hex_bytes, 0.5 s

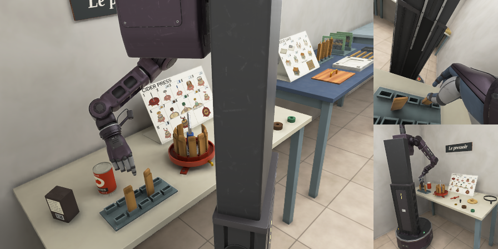R -205 518 717, 18 98 3, 41 -5 -91, 9, tips 12 24 105, 13 54 105, 5 36 62, -8 34 55, -18 33 50. Base. Camera 670, -4 47 88, 100 8 0

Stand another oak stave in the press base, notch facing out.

69E8E485587B81F517E48800800800800800800800800800800800800800800800800800800
